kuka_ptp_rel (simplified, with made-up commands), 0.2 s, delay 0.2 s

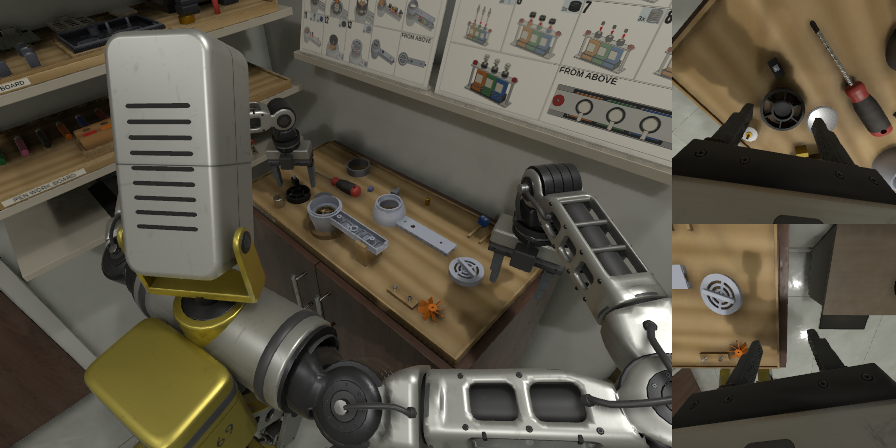R joints 125 66 -111 107 -73 98 -140, 399 -321 130, 0 0 -100, -1 -100 0, 63. L joints 115 46 -117 87 104 -80 62, 513 279 69, 8 3 -100, 44 -90 0, 82. Torso joints 267. Base. Camera -109 -347 683, 58 47 -67, 56 -82 -9

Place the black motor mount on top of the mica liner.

L: PTP_REL {A1 -0.39, A2 -0.35, A3 0.31, A4 -1.26, A5 0.95, A6 -0.79, A7 -1.46}
L: GRIP(1.2)
